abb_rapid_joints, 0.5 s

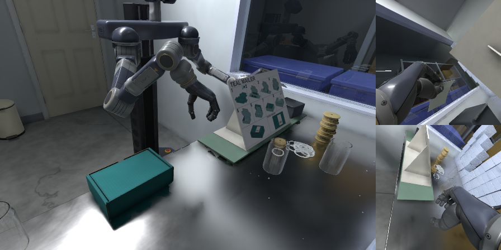R joints 39 69 -38 77 72 -99 -31, 558 -231 955, 0 0 -100, 60 80 0, 41, tips 15 19 124, 21 75 125, 4 75 125, -13 75 121, -28 76 110. L joints 100 57 -108 99 -92 -42 143, 531 452 953, 94 27 -22, -21 -6 -98, 0, tips 16 -41 123, 21 -52 125, 4 -51 125, -13 -50 122, -27 -49 109. Torso joints 466. Base. Camera 955 -749 1275, -58 66 -49, 73 68 5
T_ROB_R: MoveAbsJ [39.1,68.7,-38.2,77.3,71.6,-99.0,-30.8], vmax, fine, tool0;
T_ROB_R: g_MoveTo 40.5;
T_ROB_R: Set_thumb [15.2,19.1,124.2];
T_ROB_R: Set_index [21.0,74.7,125.4];
T_ROB_R: Set_middle [4.3,74.6,125.5];
T_ROB_R: Set_ring [-12.9,75.0,121.2];
T_ROB_R: Set_little [-27.9,76.4,109.6];
T_ROB_L: MoveAbsJ [100.3,57.2,-108.4,99.2,-92.2,-42.0,143.4], vmax, fine, tool0;
T_ROB_L: g_MoveTo 0.0;
T_ROB_L: Set_thumb [15.7,-40.8,123.4];
T_ROB_L: Set_index [21.0,-52.1,125.5];
T_ROB_L: Set_middle [3.9,-51.0,125.1];
T_ROB_L: Set_ring [-12.8,-50.3,121.6];
T_ROB_L: Set_little [-27.4,-49.1,109.5];
Set_torso [465.8];
Set_base [0.0,0.0,0.0];

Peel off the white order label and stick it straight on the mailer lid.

T_ROB_R: MoveAbsJ [39.1,68.7,-38.3,77.2,71.5,-98.8,-30.9], vmax, fine, tool0;
T_ROB_R: g_MoveTo 40.8;
T_ROB_R: Set_thumb [14.5,18.5,124.9];
T_ROB_R: Set_index [20.9,74.8,125.3];
T_ROB_R: Set_middle [4.4,74.0,125.0];
T_ROB_R: Set_ring [-12.9,74.9,121.2];
T_ROB_R: Set_little [-27.9,76.6,109.6];
T_ROB_L: MoveAbsJ [106.4,73.5,-127.6,116.8,-88.2,-51.0,150.8], vmax, fine, tool0;
T_ROB_L: Set_thumb [17.1,-51.7,119.4];
T_ROB_L: Set_index [20.3,-44.9,122.7];
T_ROB_L: Set_middle [4.4,-47.9,123.1];
T_ROB_L: Set_ring [-12.7,-49.6,121.4];
T_ROB_L: Set_little [-27.5,-49.3,109.5];
Set_base [0.1,-0.2,0.0];
